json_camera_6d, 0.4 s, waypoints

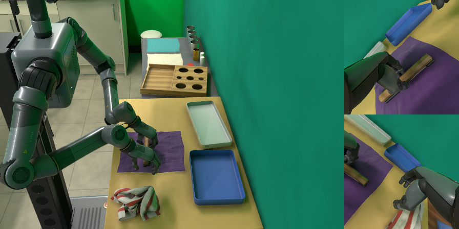R -110 216 1336, -1 80 60, 100 -3 6, 50, tips 17 13 123, 27 80 125, 6 80 125, -16 80 121. L -114 156 1540, -2 79 61, -100 -7 6, 19, tips 17 -23 124, 25 -60 125, 6 -58 125, -13 -55 122. Base. Camera 1077, 1 -80 -60
{"right": {"position": [-0.110, 0.216, 1.336], "rotation": [-0.066, -0.595, 0.801, 0.998, -0.031, 0.059], "gripper": 0.050, "thumb": [0.017, 0.013, 0.123], "index": [0.027, 0.080, 0.125], "middle": [0.006, 0.080, 0.125], "ring": [-0.016, 0.080, 0.121]}, "left": {"position": [-0.114, 0.156, 1.540], "rotation": [-0.094, 0.604, -0.792, -0.995, -0.071, 0.064], "gripper": 0.019, "thumb": [0.017, -0.023, 0.124], "index": [0.025, -0.060, 0.125], "middle": [0.006, -0.058, 0.125], "ring": [-0.013, -0.055, 0.122]}, "base": [0.000, 0.000, 0.000]}

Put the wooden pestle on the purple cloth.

{"right": {"position": [-0.176, 0.206, 1.394], "rotation": [-0.066, -0.595, 0.801, 0.998, -0.038, 0.054], "gripper": 0.052, "thumb": [0.017, 0.012, 0.123], "index": [0.026, 0.081, 0.125], "middle": [0.006, 0.081, 0.125], "ring": [-0.015, 0.081, 0.121]}, "left": {"position": [-0.118, 0.140, 1.533], "rotation": [-0.103, 0.604, -0.790, -0.995, -0.077, 0.070], "gripper": 0.027, "thumb": [0.017, -0.018, 0.124], "index": [0.025, -0.067, 0.125], "middle": [0.006, -0.066, 0.125], "ring": [-0.014, -0.061, 0.121]}, "base": [0.000, 0.000, 0.000]}
